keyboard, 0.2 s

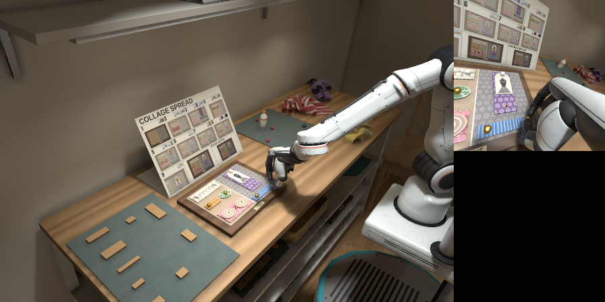R 185 758 959, -13 99 -3, -20 0 98, 0, tips 26 52 155, 26 80 157, 9 64 89, -14 61 79, -31 59 72. Base. Camera 790, 1 54 84, 100 -3 0

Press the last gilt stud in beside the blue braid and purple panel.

-
